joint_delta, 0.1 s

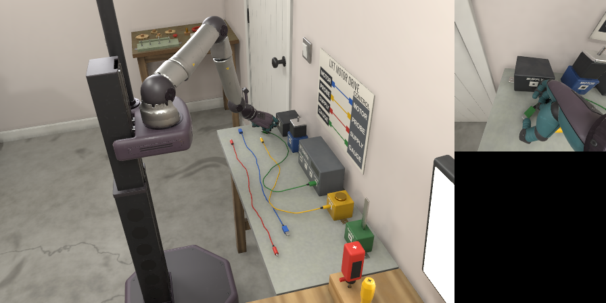R joints -44 72 -4 95 36 -31 34, 515 335 28, 14 43 -89, 95 -33 -1, 30, tips 16 16 107, 16 78 107, 6 44 72, -10 41 63, -22 40 57. Torso joints 826. Base. Camera 83 -1287 1044, 12 82 -56, 98 -19 -7

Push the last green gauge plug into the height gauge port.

R474511488488568500489501t500499500i500500500m500500502r500500501l500500501 B500500500
